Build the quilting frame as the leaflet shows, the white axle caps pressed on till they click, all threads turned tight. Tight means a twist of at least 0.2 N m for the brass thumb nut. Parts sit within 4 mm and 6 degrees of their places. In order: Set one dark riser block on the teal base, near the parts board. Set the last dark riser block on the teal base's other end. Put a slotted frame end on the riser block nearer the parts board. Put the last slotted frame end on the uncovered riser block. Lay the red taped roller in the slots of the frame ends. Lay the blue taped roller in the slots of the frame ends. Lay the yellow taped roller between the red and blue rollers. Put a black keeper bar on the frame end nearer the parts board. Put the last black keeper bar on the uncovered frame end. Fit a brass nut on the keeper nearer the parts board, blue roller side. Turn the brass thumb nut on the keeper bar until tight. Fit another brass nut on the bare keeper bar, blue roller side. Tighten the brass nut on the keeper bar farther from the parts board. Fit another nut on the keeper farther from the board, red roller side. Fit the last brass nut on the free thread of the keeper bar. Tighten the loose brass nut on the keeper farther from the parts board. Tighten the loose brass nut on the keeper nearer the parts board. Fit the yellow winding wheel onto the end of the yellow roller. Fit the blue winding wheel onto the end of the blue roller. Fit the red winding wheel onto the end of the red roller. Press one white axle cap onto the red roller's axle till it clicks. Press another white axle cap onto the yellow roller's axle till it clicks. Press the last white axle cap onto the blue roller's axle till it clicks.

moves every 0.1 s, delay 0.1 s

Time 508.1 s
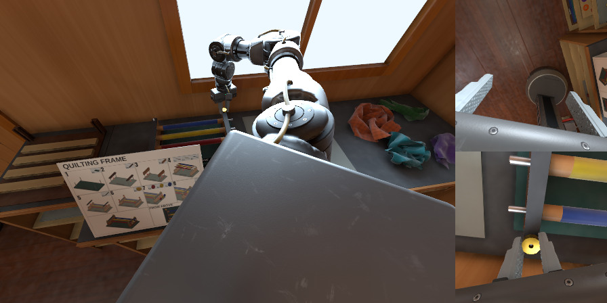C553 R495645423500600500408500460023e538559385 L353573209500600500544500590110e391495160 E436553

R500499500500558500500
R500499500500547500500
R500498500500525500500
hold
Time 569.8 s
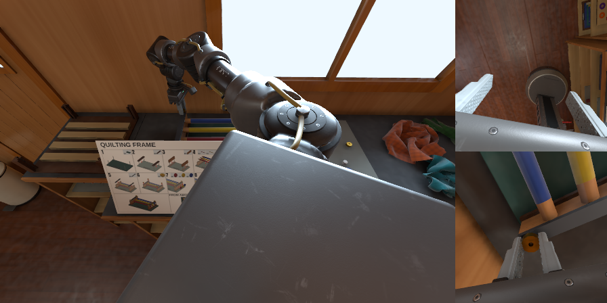C553 R444645422500600500469500405023e480559376 L353573209500600500544500590110e391495160 E436553

R502499500500557500500e503498501
R502499500500558499500e500499499
R502499500500558499500
R502499499500558500500
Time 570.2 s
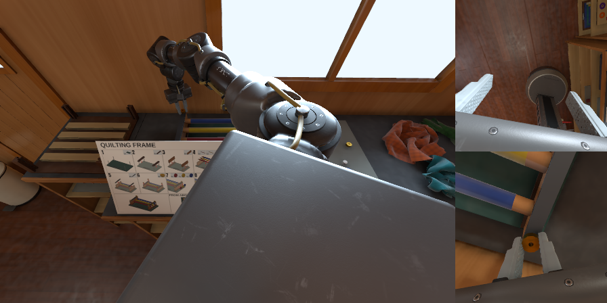C553 R444645422500600500411500454023e481558376 L353573209500600500544500590110e391495160 E436553

R502499499500557500500
R501499499500557500500e491506495
R501499499500546500500e491504494
R501499499500524500500
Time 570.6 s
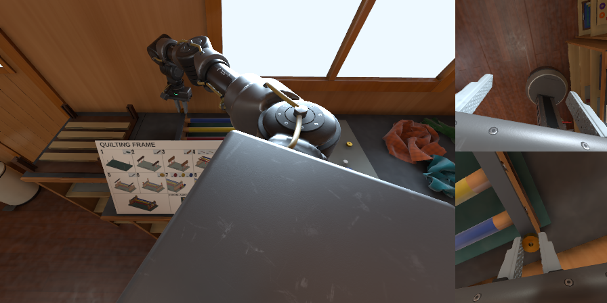C553 R444645422500600500408500540023e478561374 L353573209500600500544500590110e391495159 E436553

hold
R501499499500501500500
hold
hold
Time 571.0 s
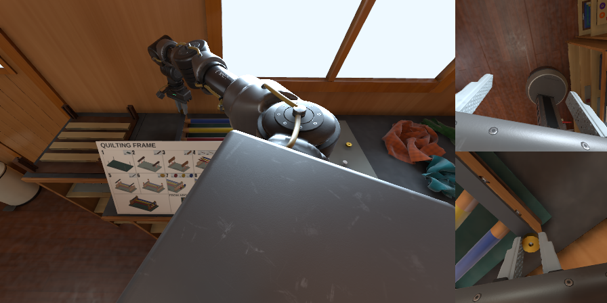C553 R444646422500600500414500552023e478562374 L353574209500600500544500590110e391496159 E436553

R501499499500499500512
hold
hold
hold
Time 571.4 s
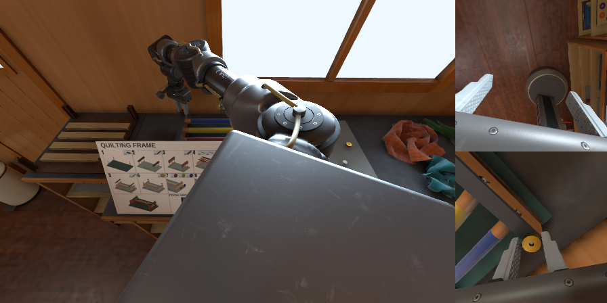C553 R444645422500600500414500551035e478562374 L353574209500600500544500590110e390496160 E436553

R500500500500496500500
R499500501500478500500
R500500500500457500500e505495505
R500500500500445500500
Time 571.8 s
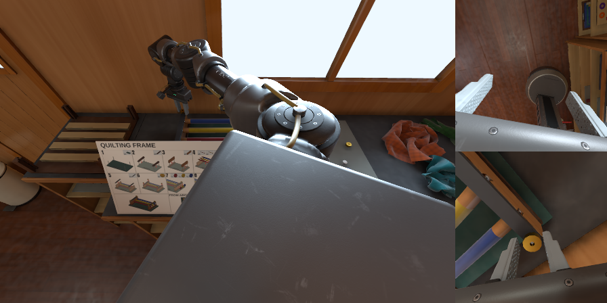C553 R444645422500600500406500535035e478561374 L353574209500600500544500590110e390496160 E436553

R501500499500443500500e509491507
R500499500500443500500
R500499500500443500500
R499499500500443500500
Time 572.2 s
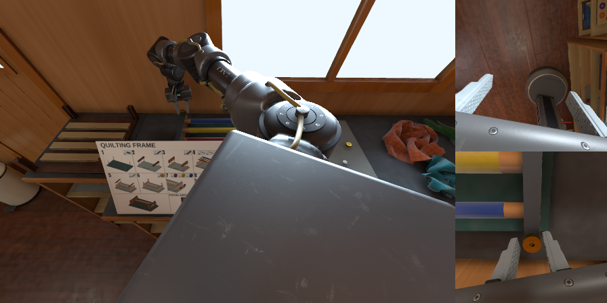C553 R444645422500600500405500468035e481558376 L353574209500600500544500590110e390496160 E436553

R500500500500443500500
R500500500500443500500
R501500500500443500500e502496501
R500500500500444500500
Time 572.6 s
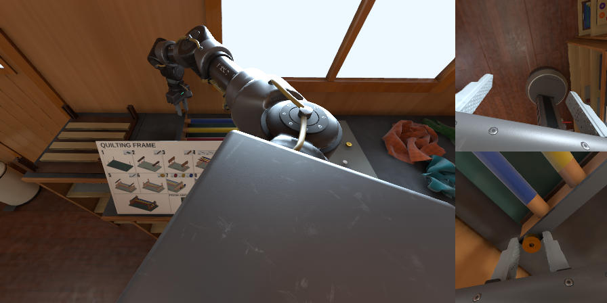C553 R444645422500600500465500406035e482555377 L353574209500600500544500590110e390496160 E436553

R500500500500442500500e500500500
R500500500500442500500e500501500
R500500500500443500500e499503500
R501500500500443500500
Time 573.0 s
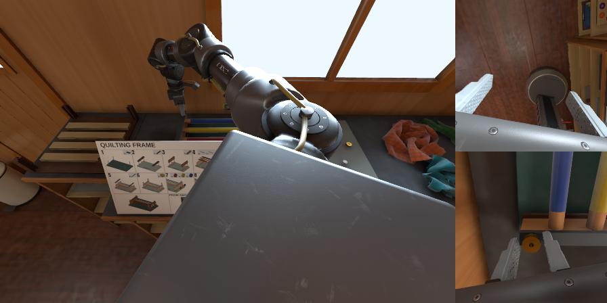C553 R444645422500600500533500405035e482554377 L353573209500600500544500590110e391495160 E436553

R500499500500443500500e500499499
R500499500500443500500e500499499
R500500499500444500500e500502500
R500500499500443500500
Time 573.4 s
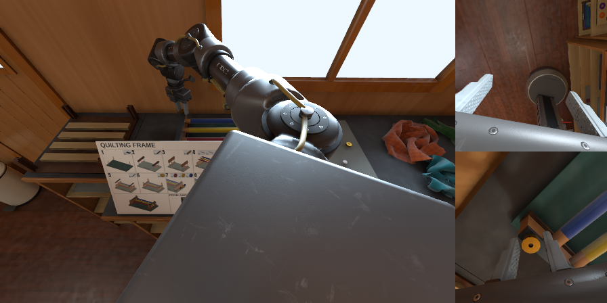C553 R444645422500600500590500456035e482554377 L353573209500600500544500590110e390495160 E436553

R501500500500443500500e501500501
R500499500500443500500e500501499
R500500500500443500500e499503499
R500500500500442500500
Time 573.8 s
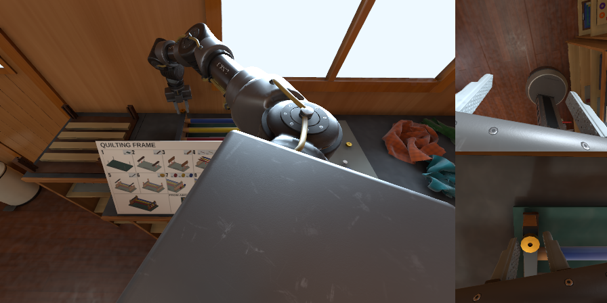C553 R444645422500600500595500532035e482554377 L353573209500600500544500590110e390495160 E436553

R500500500500442500500e500501500
R500499500500443500500
R500500500500443500500e500502500
R500500500500443500500
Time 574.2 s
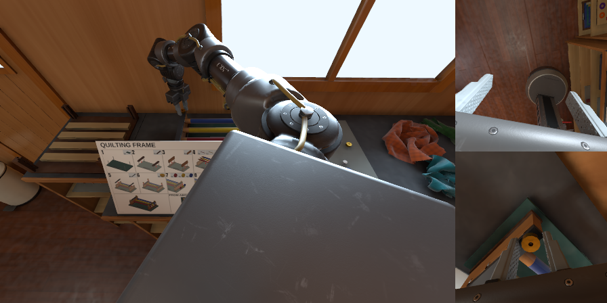C553 R444645422500600500544500590035e482554377 L353573209500600500544500590110e390495160 E436553

R500500500500446500500e500502500
R501500500500464500500
hold
hold
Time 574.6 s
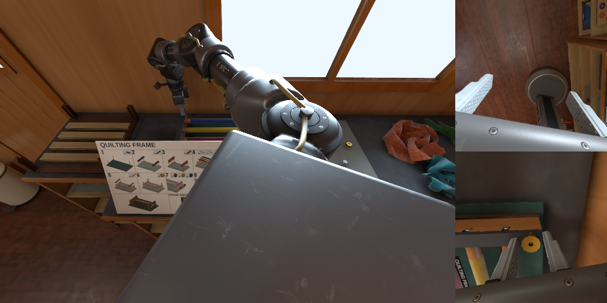C553 R444645422500600500475500597035e483554377 L353573209500600500544500590110e391495160 E436553

hold
R500499500500500500465
hold
hold
R500500499
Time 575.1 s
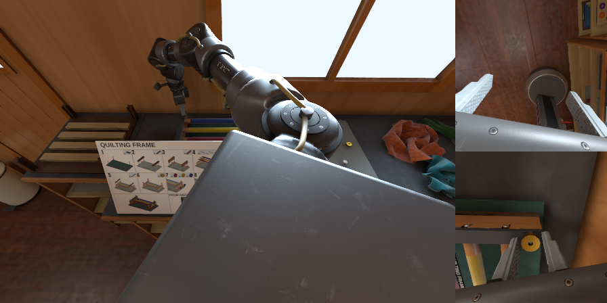C553 R444645423500600500475500597025e483554377 L353573209500600500544500590110e391495160 E436553

hold
hold
R500500500500512500500
R500500500500534500500
R500500500500552500500
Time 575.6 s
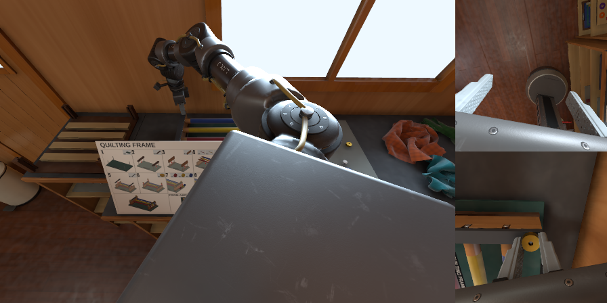C553 R444645422500600500479500598023e482554377 L353573209500600500544500590110e390495160 E436553

R500500500500559500500
R500500500500559500500
R500500501500559500500e496504497
R500500501500559500500
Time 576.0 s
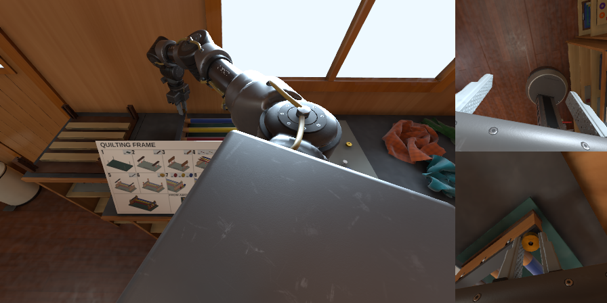C553 R444645422500600500560500580023e481558376 L353573209500600500544500590110e390495160 E436553

R500500501500559500500e500499499
R500500501500559500500
R500500502500559500500e501498500
R501500502500560500500
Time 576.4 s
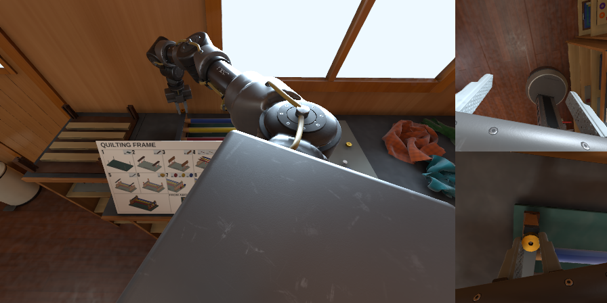C553 R444645422500600500597500522023e480559376 L353573209500600500544500590110e391496160 E436553

R501500502501560500500e502499501
R502500502501559500500e502500502
R502500502501560500500e502499502
R502500502500559500500e501499501
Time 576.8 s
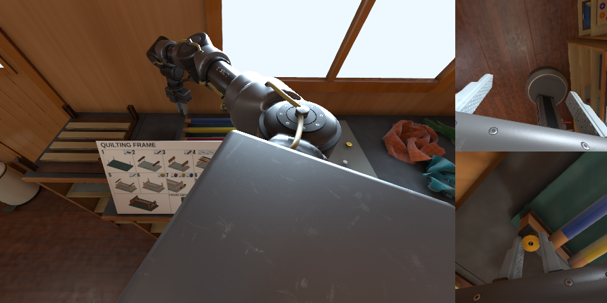C553 R444646422500600500583500444023e481559376 L353574209500600500544500590110e391496160 E436553

R502500501500560500500
R502500501500560499500e500499499
R503500501500560499500
R503499500500559500500e502499502
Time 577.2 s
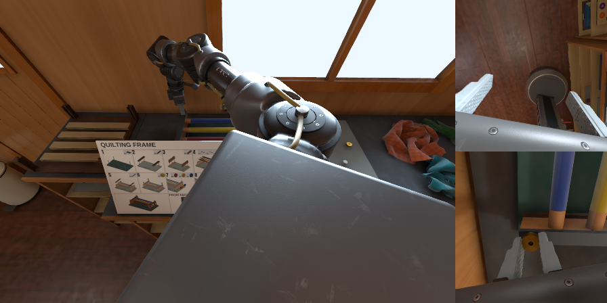C553 R444645422500600500516500401023e480559376 L353573209500600500544500590110e391495160 E436553

R503499500500559499500e501498499
R503499500500560499500
R503499499500560500500e500501501
R503499499500548500500e503499502
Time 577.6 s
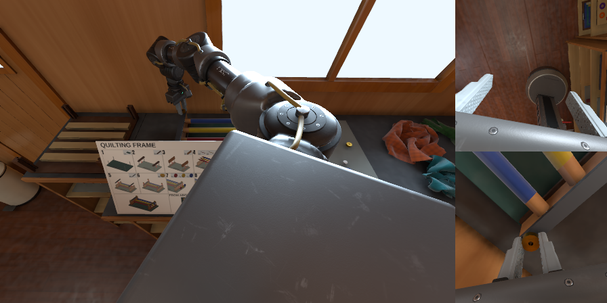C553 R444645422500600500439500421023e480559375 L353573209500600500544500590110e391495160 E436553

R503499499500526500500
hold
R502499499
hold
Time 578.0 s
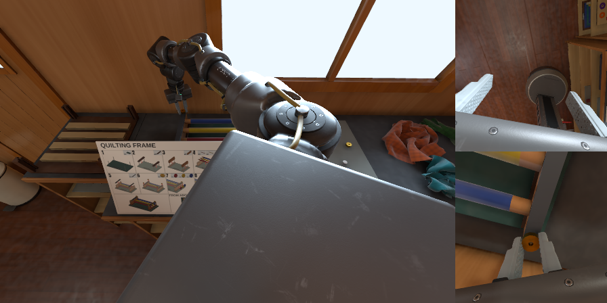C553 R444646422499600500412500452023e481559376 L353574209500600500544500590110e391496159 E436553

hold
R502499499500501499514
hold
hold
hold
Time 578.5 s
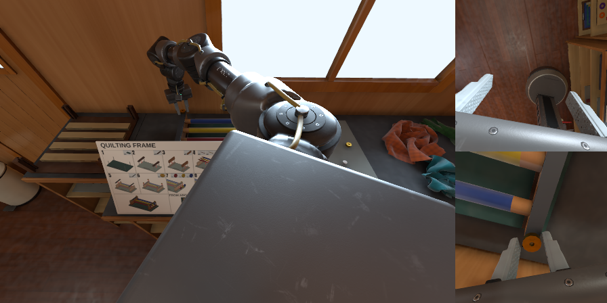C553 R444646422500600500412500453037e480559376 L353574209500600500544500590110e390496160 E436553

hold
hold
hold
R500491500
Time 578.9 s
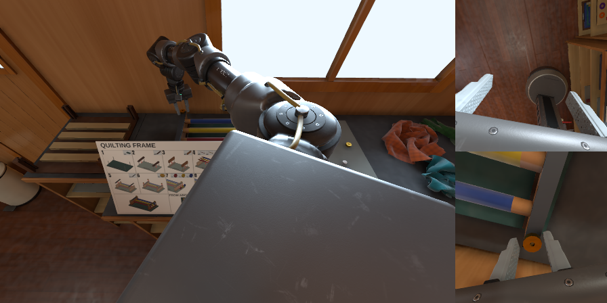C553 R444646422500600500412500453037e480559376 L353574209500600500544500590110e390496160 E436553

R502479500e511481507
R510465502500497501500e525469514
R522461504499495500500e532467515
R534479508500491500500e539481515
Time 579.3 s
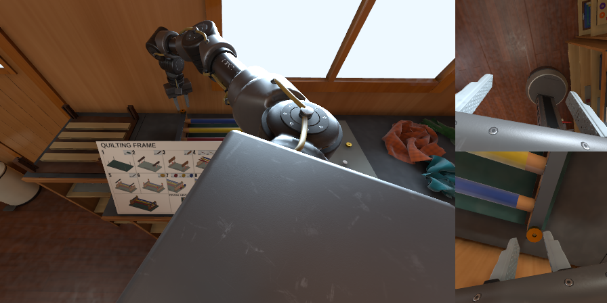C553 R448634423499600500413500450037e489549380 L353574209500600500544500590110e391496160 E436553

R542507508500489500503
R535520508500491500500
R523521506499494500500
R509512503
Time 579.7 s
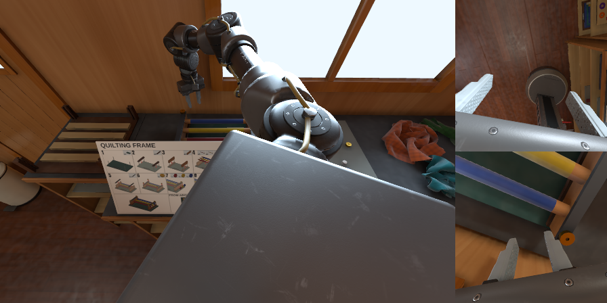C553 R460638426500600500419500441040e499549383 L353574209500600500544500590110e390496159 E436553

hold
hold
hold
hold
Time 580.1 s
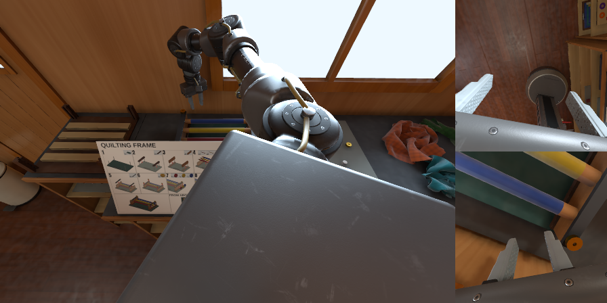C553 R462639426500600500420500439040e501551384 L353574209500600500544500590110e391496160 E436553

hold
hold
hold
hold
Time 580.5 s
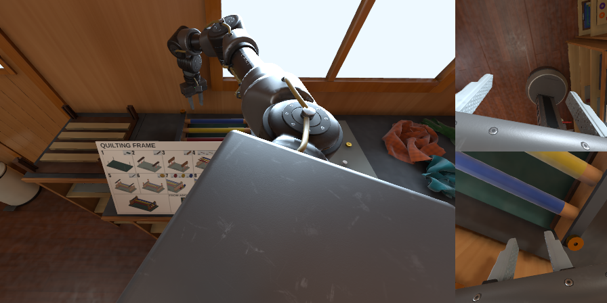C553 R461640426500600500420500440040e501551384 L353574209500600500544500590110e390496159 E436553

hold
B500500499
B500500493
B500500481
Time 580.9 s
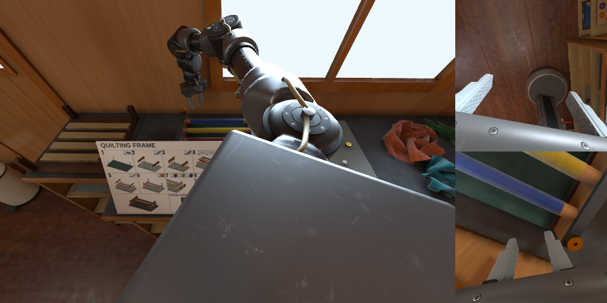C553 R461639426500600500420500439040e501551384 L353574209500600500544500590110e390496160 E436553

R502500500 L500500501 B500500467
B500500453
R503501502 L502499503 B500500442
L502499503 B500500434
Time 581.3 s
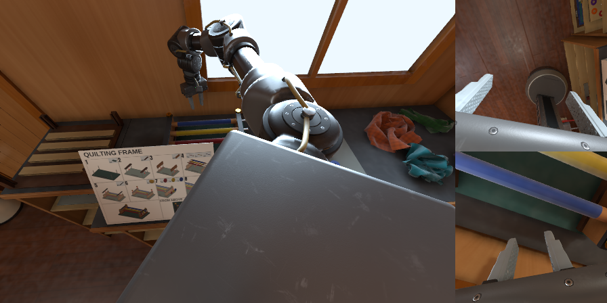C553 R462639427500600500420500440040e502551384 L353574209500600501544500590110e391496160 E436553

R502500501 B500500427
L500500500 B500500423
B500500422
B500500423
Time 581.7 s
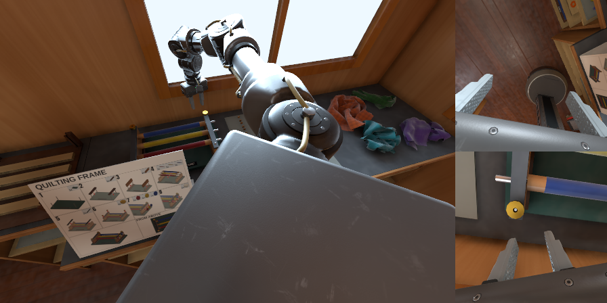C553 R462639427500600500420500440040e502551384 L353574210500600500544500590110e390496160 E436553

B500500427
B500500431
B500500440
B500500452
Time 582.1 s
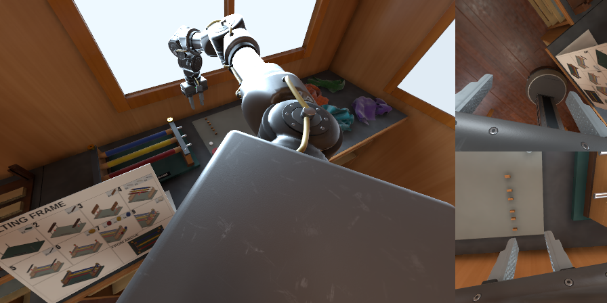C553 R462640426500600500420499440040e502551384 L353574210500600500544500590110e390496160 E436553

R499499499 B500500464
R498499498 L499500497 B500500477
hold
R497499498 L499500497
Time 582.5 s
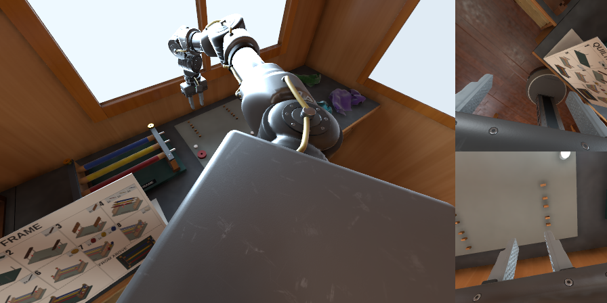C553 R462640426499600500420499440040e501551384 L353574209500600500544500590110e390496159 E436553

hold
hold
L501500500
hold
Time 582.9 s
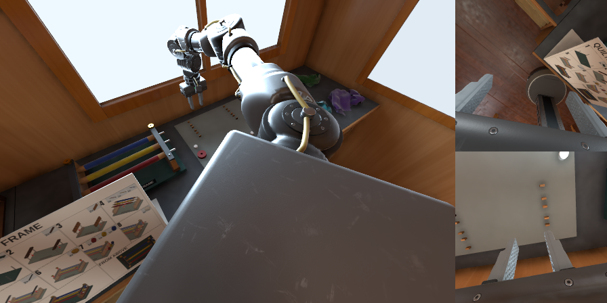C553 R461639426500600500420500440040e501551384 L353574209500600500544500590110e390496160 E436553

hold
hold
hold
R508501501500498500500
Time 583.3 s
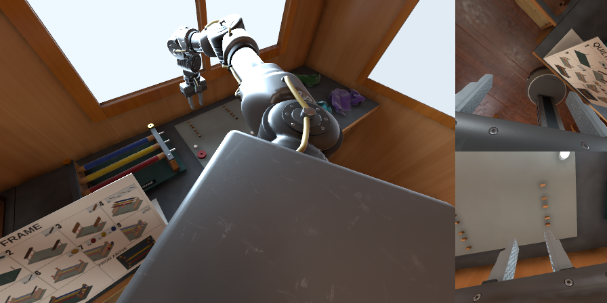C553 R461639426500600500420500440040e501551384 L353574209500600500544500590110e390496160 E436553

R518504504500495500500
R533509508500491500500
R543513510500488500500
R551516511500486500500
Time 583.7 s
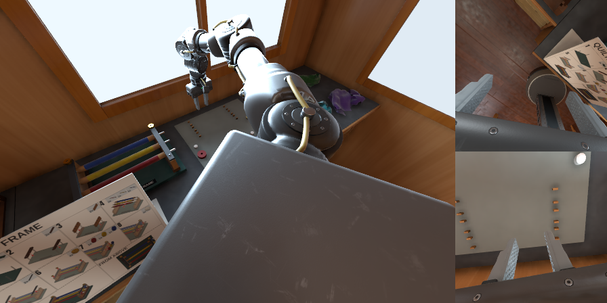C553 R470642428500600500426500433040e507551385 L353574209500600500544500590110e390496160 E436553

R553517512500485500500
R552518512500486500500
R552519512500486500500
R551519511500486500500
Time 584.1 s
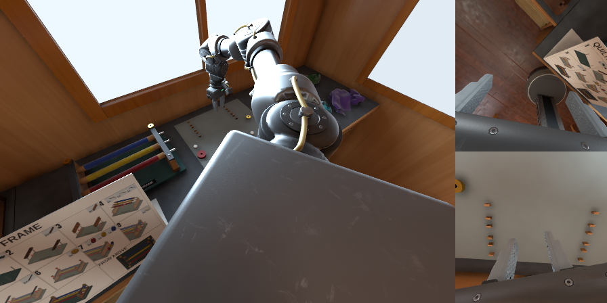C553 R493650434500600500442500418040e523555386 L353574209500600500544500590110e390496160 E436553

R552519512500486500500
R551520512500486500500
R551521512500486500500
R549522511500486500500
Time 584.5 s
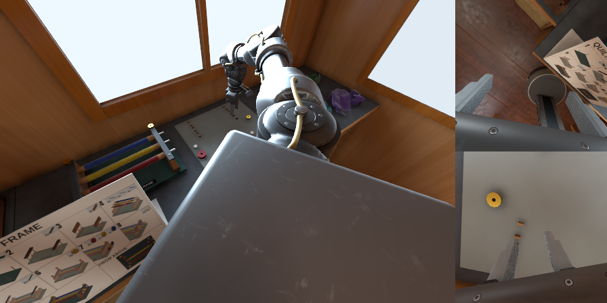C553 R513658438500600499459499409040e531559386 L353574209500600500544500590110e390496160 E436553

R546521510501487500500
R535516508501490500500
R524511505500494500500
R512506503500497500500
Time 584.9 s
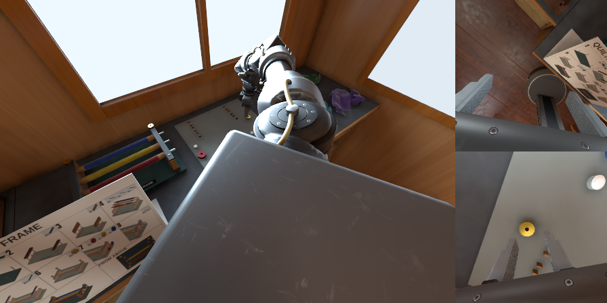C553 R528665442500600500473499404040e533565385 L353574209500600500544500590110e390496159 E436553

hold
hold
hold
hold
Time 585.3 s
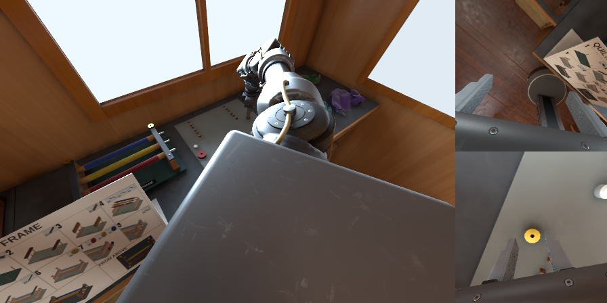C553 R529665442500600500474500403040e533565385 L353574209500600500544500590110e390496160 E436553

R499508499
R498516499
R498519500
R499517500
R499510500
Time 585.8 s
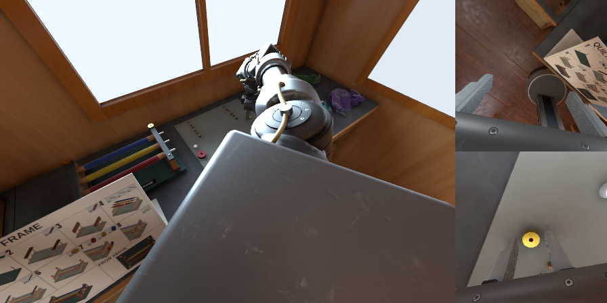C553 R529670442500600500474500403040e531569384 L353574209500600500544500590110e390496160 E436553

R500504500
hold
hold
hold
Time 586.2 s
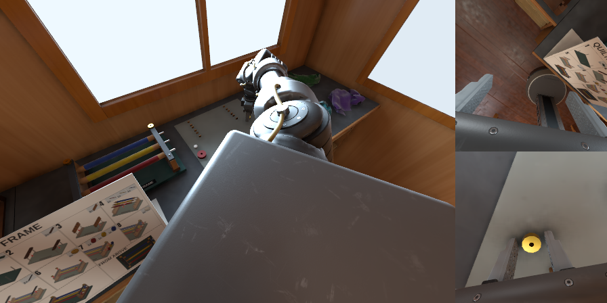C553 R529673442500600500474500403040e529572384 L353574209500600500544500590110e390496160 E436553

R500500500500500500460
hold
hold
hold
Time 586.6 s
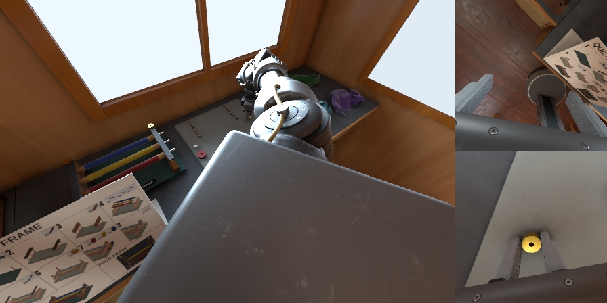C553 R529673442500600500474500403024e530572384 L353574209500600500544500590110e390496160 E436553

hold
hold
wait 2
R498491498
R495481495
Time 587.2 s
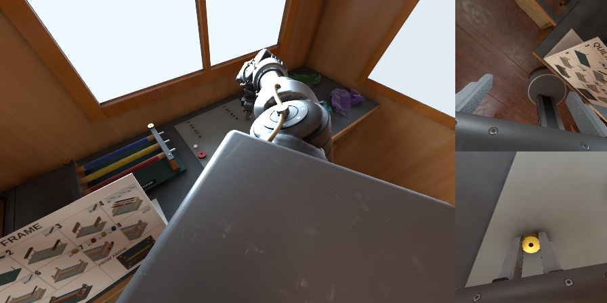C553 R528672442500600500474500403023e530571384 L353574209500600500544500590110e390496159 E436553

R485471488
R474467478500499500500
R464471470500498500500
R458477466
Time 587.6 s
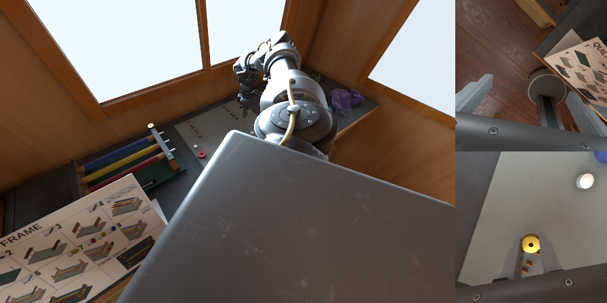C553 R519661434500600501475501403023e540558385 L353574209500600500544500590110e390496160 E436553

R456483465499498500500
R455485464
R455487464499498500500
R455487464
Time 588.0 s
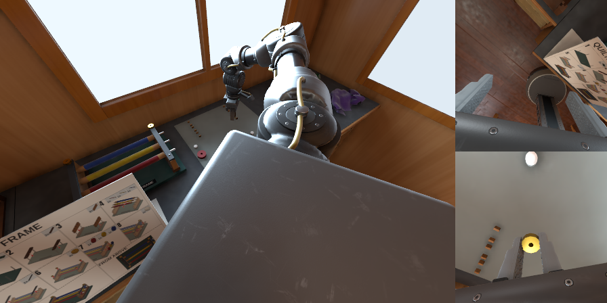C553 R502655420500600500477500403023e542555384 L353574209500600500544500590110e390496159 E436553

R455486464500499500500
R455486464500499500500
R456487464500498500500
R455487463
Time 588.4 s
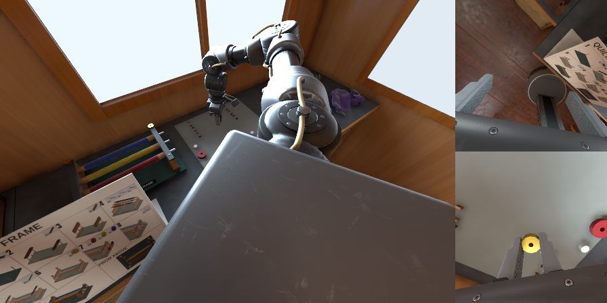C553 R486650408500600500478501402023e537554385 L353574209500600500544500590110e390496160 E436553

R455487463499498500500e469495503
R455487464e465494502
R455487464499498500500e463494500
R454487463e460496499
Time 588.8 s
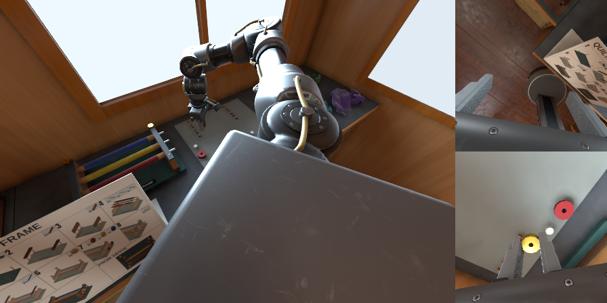C553 R469644393500600500481500402023e525552386 L353573209500600500544500590110e390496160 E436553

R455488463500499500500e457494498
R455488463500499500500e454487494
R455488464500498500500e452481492
R455489464e453483490
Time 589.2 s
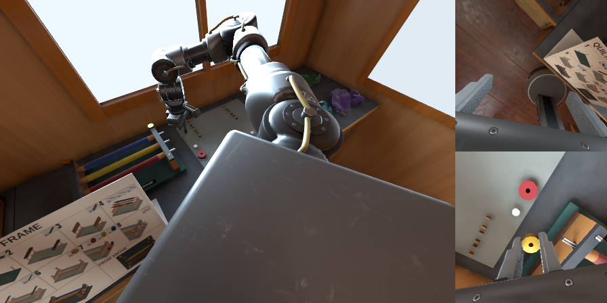C553 R450640379500600500482500402023e508550385 L353574209500600500544500590110e390496160 E436553

R455491464500498500500e453490487
R454493463e451495483
R454496463500498501500e453496481
R454498463e451491476
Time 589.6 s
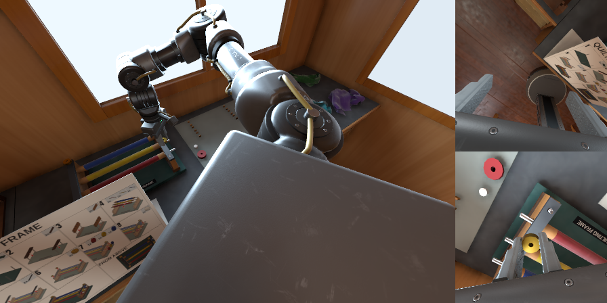C553 R432637364500600500485500401023e489545380 L353574209500600500544500590110e390496160 E436553

R455499464e452492473
R455498463500499500500e453495470
R455499462500498500500
R454500463500498500500
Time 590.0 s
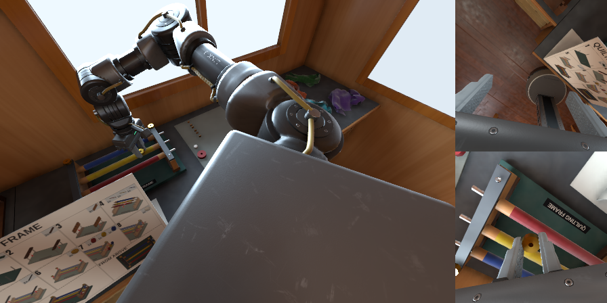C553 R414636350500600500486500401023e469542369 L353573209500600500544500590110e390495160 E436553

R455500463
R454501463500498501500
R454501463500498501500
R455501464
